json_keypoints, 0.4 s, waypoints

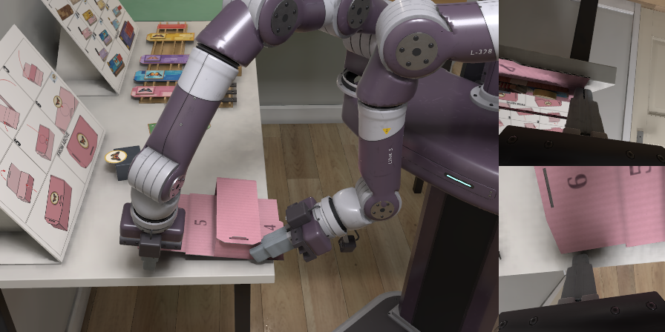R 553 -228 29, -1 -27 -96, -77 61 -16, 0. L 397 -127 24, 66 -53 -53, 62 78 -1, 0. Base. Camera 874 397 726, -53 -61 -59, -76 65 1
{"right": {"points": [554.0, -195.8, 144.5, 560.6, -234.0, 30.5, 545.1, -221.7, 27.3]}, "left": {"points": [317.7, -63.7, 87.9, 403.6, -119.2, 24.3, 390.9, -135.2, 24.4]}, "base": [0.0, 0.0, 0.000]}

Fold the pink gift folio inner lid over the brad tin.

{"right": {"points": [552.7, -195.6, 137.5, 560.4, -233.6, 23.5, 544.7, -221.3, 20.1]}, "left": {"points": [317.1, -63.7, 87.2, 403.3, -119.7, 24.3, 390.9, -135.4, 24.4]}}
